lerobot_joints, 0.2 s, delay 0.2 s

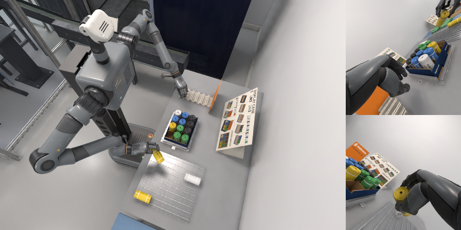R joints -43 75 -27 141 93 40 -59, 349 -232 167, 69 15 -71, 67 24 71, 40, tips 17 19 124, 26 75 124, 6 76 124, -14 42 56. L joints -10 85 -33 129 110 1 -53, 413 228 129, 30 -30 -91, -65 63 -42, 20, tips 17 -29 123, 25 -65 124, 6 -65 124, -13 -40 66. Torso joints 806. Base. Camera 535 -560 1275, -11 47 -88, 97 26 2
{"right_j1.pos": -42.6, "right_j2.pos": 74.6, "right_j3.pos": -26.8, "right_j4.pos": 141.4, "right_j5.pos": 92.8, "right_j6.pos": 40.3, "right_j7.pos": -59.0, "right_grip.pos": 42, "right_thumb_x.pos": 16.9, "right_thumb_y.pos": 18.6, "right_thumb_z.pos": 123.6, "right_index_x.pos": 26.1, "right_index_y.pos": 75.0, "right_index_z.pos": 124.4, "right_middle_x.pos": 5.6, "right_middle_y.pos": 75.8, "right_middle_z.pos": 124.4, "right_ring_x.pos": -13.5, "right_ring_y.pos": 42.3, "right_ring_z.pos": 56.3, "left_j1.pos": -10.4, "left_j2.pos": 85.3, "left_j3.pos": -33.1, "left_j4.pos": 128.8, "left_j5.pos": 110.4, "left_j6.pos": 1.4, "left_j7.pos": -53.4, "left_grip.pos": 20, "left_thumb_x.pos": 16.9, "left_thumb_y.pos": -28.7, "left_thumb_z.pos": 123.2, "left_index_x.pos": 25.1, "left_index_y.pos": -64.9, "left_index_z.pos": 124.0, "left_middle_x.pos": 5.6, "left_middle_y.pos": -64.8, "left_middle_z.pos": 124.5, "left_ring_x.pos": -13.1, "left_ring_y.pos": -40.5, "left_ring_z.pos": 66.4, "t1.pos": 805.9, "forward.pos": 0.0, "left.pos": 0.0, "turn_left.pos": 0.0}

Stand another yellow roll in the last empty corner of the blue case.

{"right_j1.pos": -42.5, "right_j2.pos": 59.7, "right_j3.pos": -28.1, "right_j4.pos": 143.7, "right_j5.pos": 98.7, "right_j6.pos": 38.6, "right_j7.pos": -61.4, "right_grip.pos": 27, "right_thumb_x.pos": 20.4, "right_thumb_y.pos": 50.3, "right_thumb_z.pos": 114.5, "right_index_x.pos": 25.1, "right_index_y.pos": 59.8, "right_index_z.pos": 121.3, "right_middle_x.pos": 5.6, "right_middle_y.pos": 60.6, "right_middle_z.pos": 119.5, "right_ring_x.pos": -13.3, "right_ring_y.pos": 42.0, "right_ring_z.pos": 57.0, "left_j1.pos": -11.1, "left_j2.pos": 85.4, "left_j3.pos": -32.3, "left_j4.pos": 129.1, "left_j5.pos": 110.2, "left_j6.pos": 1.3, "left_j7.pos": -53.2, "left_grip.pos": 20, "left_thumb_x.pos": 17.0, "left_thumb_y.pos": -28.7, "left_thumb_z.pos": 123.2, "left_index_x.pos": 25.0, "left_index_y.pos": -64.9, "left_index_z.pos": 124.0, "left_middle_x.pos": 5.6, "left_middle_y.pos": -64.8, "left_middle_z.pos": 124.5, "left_ring_x.pos": -13.2, "left_ring_y.pos": -40.6, "left_ring_z.pos": 66.4, "t1.pos": 804.5, "forward.pos": 0.0, "left.pos": -0.1, "turn_left.pos": 0.0}
